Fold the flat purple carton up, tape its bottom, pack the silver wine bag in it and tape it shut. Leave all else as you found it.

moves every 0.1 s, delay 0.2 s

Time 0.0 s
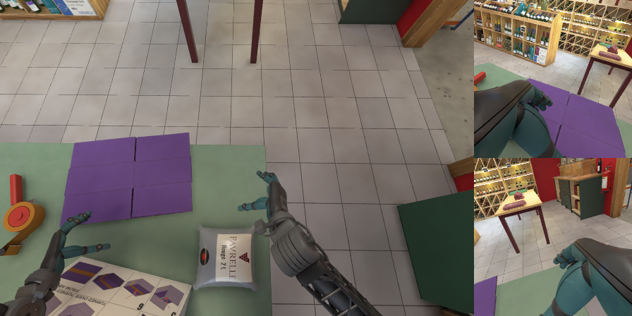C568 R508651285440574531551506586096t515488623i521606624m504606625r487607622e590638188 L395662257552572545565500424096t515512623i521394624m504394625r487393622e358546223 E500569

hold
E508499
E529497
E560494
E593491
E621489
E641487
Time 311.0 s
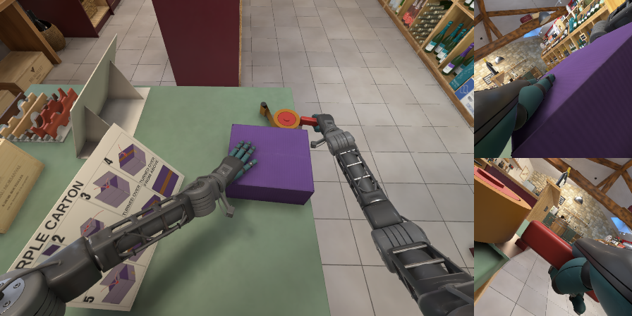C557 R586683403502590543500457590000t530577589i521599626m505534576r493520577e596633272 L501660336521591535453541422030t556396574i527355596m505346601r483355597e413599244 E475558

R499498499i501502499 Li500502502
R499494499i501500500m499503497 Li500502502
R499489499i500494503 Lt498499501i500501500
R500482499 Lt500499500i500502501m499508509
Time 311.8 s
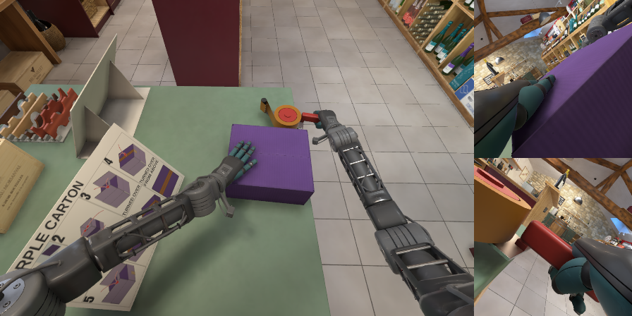C557 R586674403502590543501457590000t530577589i521599626m504536576r493520577e599632271 L501660336521591536453541422030t555396575i527357597m504347603r482356598e413599243 E475558

R499474499i500504498 Li500500498m499508508r500502503
R499481499i500499500m499503497 Li501499497m499509508
R500488499i500493503 Li501498495m499508507
R500494499 Li501498495m499509508r500503503
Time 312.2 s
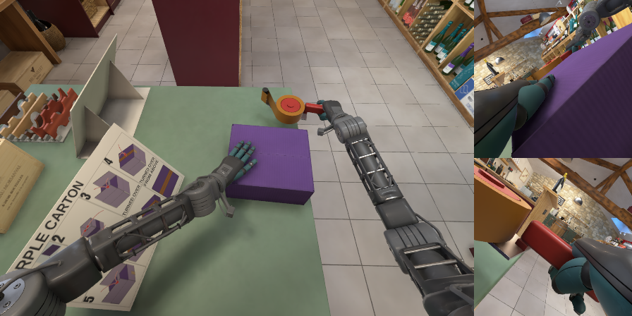C557 R585663403501590543501457590000t530577589i521605623m504537577r493520577e602630272 L501660336521591536453541422030t555396574i527357597m504347602r482356598e413599243 E475558

Li501498495r500504504
Ri500498501 Lt502501500i501497494m499510510
Ri500498500m500503497 Li501497493r500503503
Ri500499499 Lt503501500m499511510
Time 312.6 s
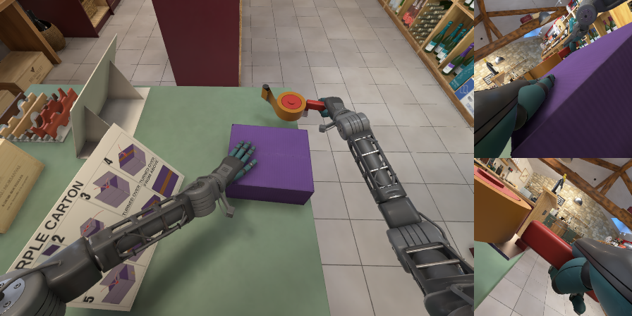C557 R585660403501591542501458591000t530577589i521600626m504537577r493520577e603629272 L501660336520591535453541422031t555396574i527355595m504346601r482355597e413599243 E475558

Ri501502499 Lt503501501i500499497
R500501499i501500499m499503497 Li499502503m498511511r500504504
Ri500499500 Lt500501502i499506509
Lt498500502i499504507
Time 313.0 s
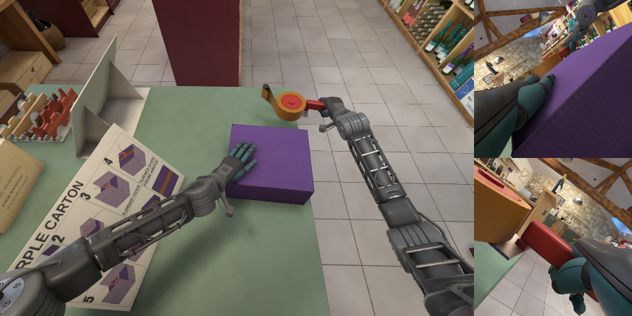C557 R585660403501591543501457591000t530577589i521601625m504538577r493520577e603629272 L501660336521591535453541422032t557396573i528352589m505347601r482355597e413599244 E475558

R500500499
Li500501501m499511511r501504505
Lt498500501i500501501m499511512
R497498502500499501500 Lt499500501
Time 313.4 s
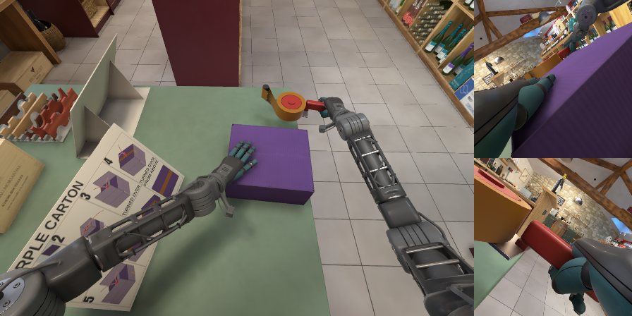C557 R585661403501591543501457591000t530577589i521601624m503539578r493520577e603630272 L501660336521591535453541422030t556396574i527355596m504347601r482355597e413599244 E475558

R494495507499496501500 Lm499511511
R488491516499491499500 Lt499500502i500501502m499510510
R483487525498487497500 Lt500501502
R479485530498484497500 Lm499511510
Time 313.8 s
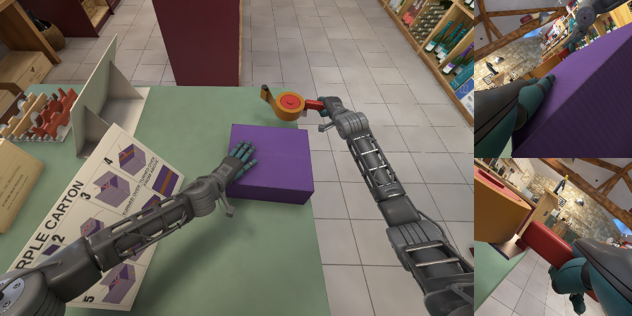C557 R584660404500591542498458591000t530577589i521600624m503539578r493520577e603628274 L501660336521591535453541422030t556396574i527356596m504346602r482355597e413599244 E475558

R477483533498482496500 Lt499500501
R482482529499482496500 Lt498500501
R488479523501483497500 Lt500500501m500510510
R499477513505484499500 Lm500511511r501503503
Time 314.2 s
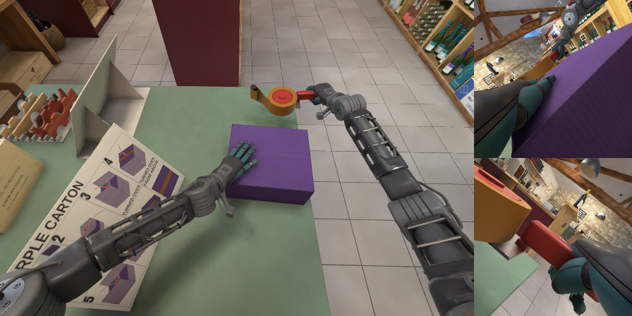C557 R574654419498592540471462588000t530577589i521600624m503539578r493520577e600613292 L501660336521591535453541422030t556396575i527356596m504347602r482355598e413599243 E475558

R508474504510485500500 Lt499500501
R516474498512486501500 Lt500501500i500501501m499510510
R520473495513486501500 Lt500500501
R521471495513486502500 Lt499500500i500502501
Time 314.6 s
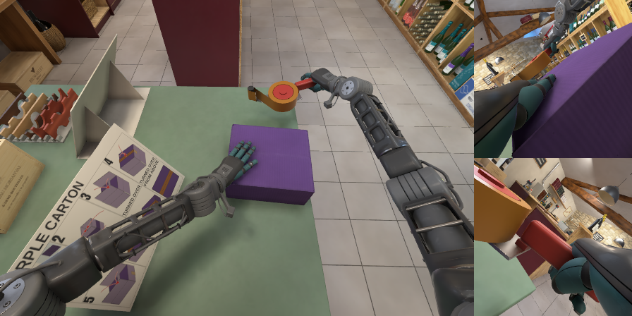C557 R575643424493587548450455574000t530578589i521600624m503539578r493520577e601608295 L501660336521591535453541422030t556397575i527356596m505347602r483355598e413599243 E475558

R521471495513486502500 Li500502501
R520472495513486501500 Lt498499500i500501499
R521473495513486501500 Lt499499500i500501500r500503503
R522473496513486501500 Lt500500499i500500497
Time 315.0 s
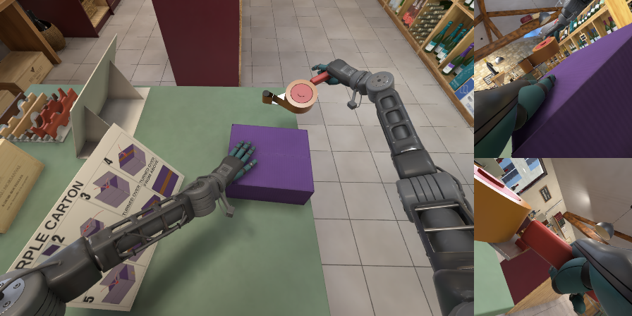C557 R583631423481576562437442552000t530578588i521600624m503539578r493520577e603607294 L501660336521591535453541422030t555397575i527356597m504347602r483355598e413599243 E475558

R522473496512487500500 Li500500498
R519473491512487500500 Lt498499500i500498496
R515473484512487499500 Lt500500501i500498495
R511476481511489496500 Li500500501r500503504
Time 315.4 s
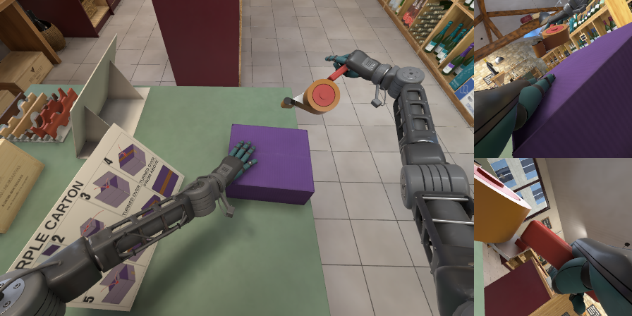C557 R592619422468562572428435524000t530578588i521600624m503539578r493520577e603599299 L501660336521591535453541422030t556396573i527356595m505347602r483355597e413599243 E475558

R509479484511492493500 Lt500501501i500502504
R504482482510494491500 Lt498501501i500500502
R498483476509496489500 Lt500502502i500501502
R494484469509497488500e527523467 Lt500501502r501503503
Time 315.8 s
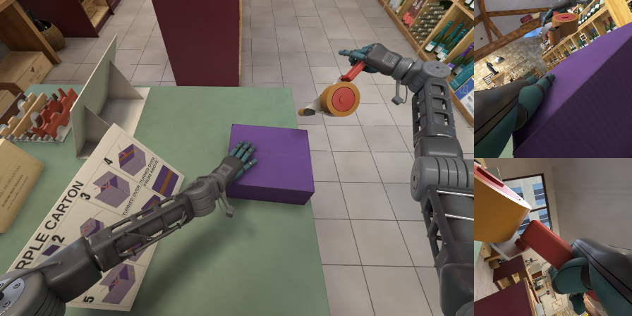C557 R596608416461550578421438500000t530578588i521600624m503539578r493520577e607599296 L501660336521591535453541422030t556396573i527356595m504347602r482355598e413599243 E475558

R493484466510497488500 Lt503502502
R493482464511497488500
R492481463511497487500 Lt499501502i500501501
R492481463511497486500 Lr500503503
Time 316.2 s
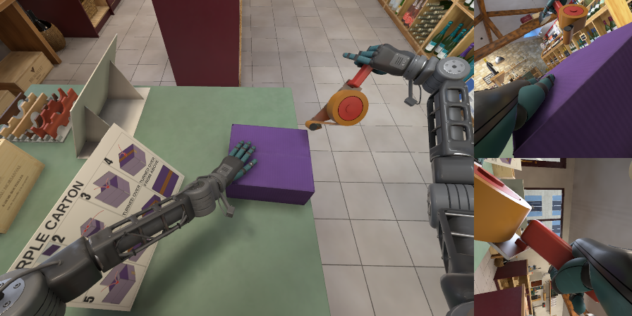C557 R595601403467543584411456488000t530578588i521600624m503539578r493520577e618608282 L501660336521591535453541422030t556396574i527356596m504347602r482355597e413599243 E475558

R493482464511497487500 Li499501501
R492484466511496488500 Lt501501502i499501501
R491490469510497489500
R490497473509498491500 Lt499500501i500501502
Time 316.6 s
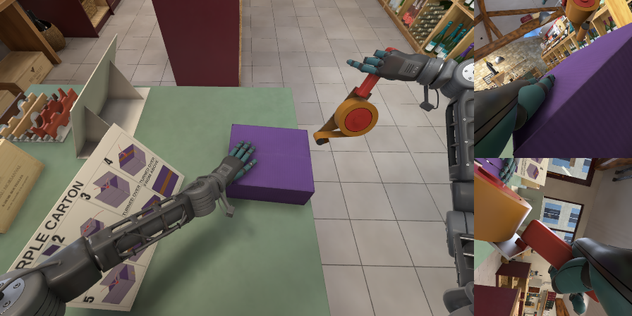C557 R592592388472533590405478478000t530578588i521600624m503539578r493520577e623613270 L501660336521591535453541422030t555396574i527356596m504347602r482355597e413599244 E475558

R489503476507498493500e503509481 Lt499500501
R487507478506497494500e502509482 Lt500501501
R487509479505497495500e498511483 Lt500501501i500501501
R486510480505498495500e496513484
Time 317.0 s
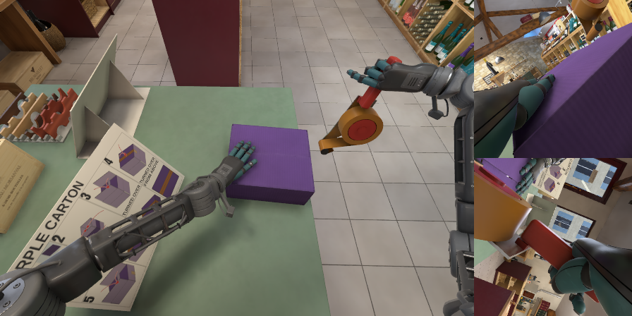C557 R589591378473524593404493474000t531578588i521600624m503539578r493520577e624617263 L501660336521591535453541422030t555396575i527356596m504347602r482355597e413599244 E475558

R487509480506498495500e496512483 Li500502501
R487510479506498494500e496512482 Lt499500500i500502502r501503504
R487510479506498494500 Li500501500m500510510
R487509480505498494500 Lt499499500i500502501
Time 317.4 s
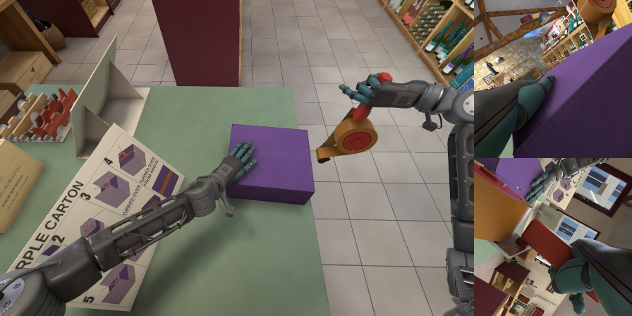C557 R583594370471517594405503470000t531578588i521600624m503539578r493520577e622623255 L501660336521591535453541422030t555397575i527356597m504347602r482355597e413599243 E475558

R488509481505498494500 Lt501499499i500502501
R489508483505498495500 Li500501499m499509510r500502503
R492506487503499496500 Li500501499
R495504492501499497500 Lt502501500i500500498r500503503
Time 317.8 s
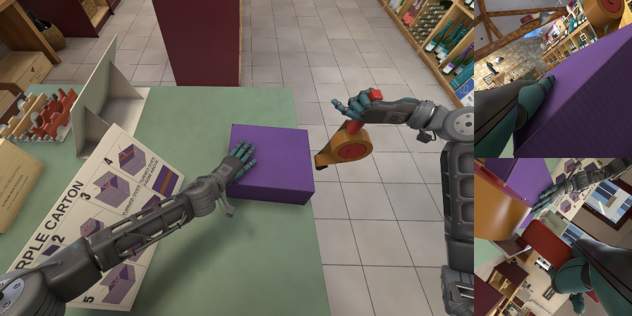C557 R577598360470509595406516469000t531578588i521600624m503539578r493520577e619629245 L501660336521591535453541422029t555396575i527357597m505347602r483355598e413599243 E475558

R498501496 Lt501501500i500500498m499508509r501506506
Li500499497m499509509r501505505
Lt499500500i500498496r500502502
R500500499499500499500 Li500498496m499509509
